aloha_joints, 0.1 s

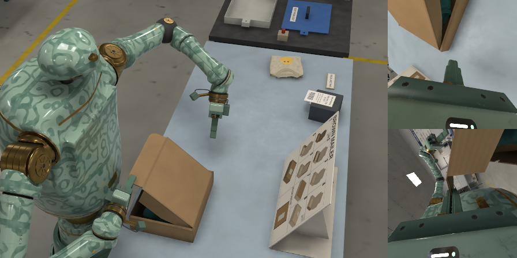R joints 14 55 -54 133 -59 34 4, 235 -26 213, -5 100 0, -27 -1 -96, 2. L joints 69 79 -78 112 125 -74 59, 394 311 155, 3 -47 -88, -21 86 -46, 0. Torso joints 358. Base. Camera 775 -978 1366, -25 71 -66, 95 32 -1
[1.203, 1.373, -1.363, 1.957, 2.183, -1.295, 1.025, 0.00, 0.248, 0.961, -0.934, 2.325, -1.034, 0.588, 0.066, 0.02, 0.358, 0.000, 0.000, 0.000]

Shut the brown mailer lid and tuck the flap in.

[1.203, 1.372, -1.363, 1.955, 2.184, -1.295, 1.025, 0.00, 0.236, 0.957, -0.933, 2.313, -1.042, 0.596, 0.027, 0.00, 0.358, 0.000, 0.000, 0.000]
